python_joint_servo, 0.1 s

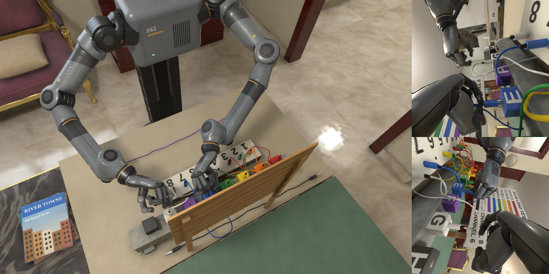R joints 10 58 -20 93 -53 12 47, 666 -293 1050, 90 -13 -42, 26 93 27, 13, tips 17 26 108, 26 67 109, 6 44 75, -13 40 67. L joints 73 31 -98 78 -38 -35 72, 678 -113 1015, 91 0 -42, -14 94 -31, 0, tips 16 -37 107, 24 -53 109, 6 -44 71, -13 -40 63. Torso joints 722. Base. Camera 931 -296 1896, -44 26 -86, 47 88 3
right.servo_j([0.176, 1.007, -0.345, 1.616, -0.918, 0.216, 0.819])
right.gripper.move(0.013)
right.move_thumb(0.017, 0.026, 0.108)
right.move_index(0.026, 0.067, 0.109)
right.move_middle(0.006, 0.044, 0.075)
right.move_ring(-0.013, 0.040, 0.067)
left.servo_j([1.280, 0.535, -1.713, 1.367, -0.672, -0.617, 1.265])
left.gripper.move(0.000)
left.move_thumb(0.016, -0.037, 0.107)
left.move_index(0.024, -0.053, 0.109)
left.move_middle(0.006, -0.044, 0.071)
left.move_ring(-0.013, -0.040, 0.063)
torso.move(0.722)
base.move(0.000, 0.000, 0.000)

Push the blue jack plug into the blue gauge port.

right.servo_j([0.182, 1.006, -0.348, 1.610, -0.917, 0.218, 0.819])
right.move_thumb(0.017, 0.025, 0.107)
right.move_middle(0.006, 0.044, 0.074)
left.servo_j([1.254, 0.514, -1.714, 1.328, -0.708, -0.604, 1.289])
left.move_thumb(0.018, -0.042, 0.105)
left.move_index(0.024, -0.046, 0.106)
left.move_middle(0.006, -0.044, 0.069)
left.move_ring(-0.013, -0.040, 0.061)
